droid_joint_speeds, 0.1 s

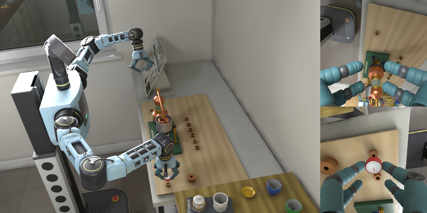R joints 82 72 -90 105 -87 77 41, 460 -308 67, 3 17 -99, -99 15 0, 24, tips 20 -20 131, 19 21 131, -19 28 131, -19 -29 131. L joints 127 76 -109 105 -61 92 41, 433 305 260, 6 -34 -94, 98 17 0, 28, tips 19 22 109, 19 -22 109, -19 -22 109, -19 22 109. Torso joints 649. Base. Camera 368 -1271 1110, 7 82 -57, 99 -14 -8

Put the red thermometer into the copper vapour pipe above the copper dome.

[0.26, -0.21, 0.21, 0.07, 0.16, 0.39, 0.32, 0.92, 0.000, 0.000, 0.000, 0.000, 0.000, 0.000, 0.000, 0.000, 0.000, 0.000, 0.000, 0.000, 0.03, -0.01, -0.04, -0.01, 0.01, -0.01, -0.01, 0.75, 0.000, 0.000, 0.000, 0.000, 0.000, 0.000, 0.000, 0.000, 0.000, 0.000, 0.000, 0.000, 0.000, 0.000, 0.000, 0.00]
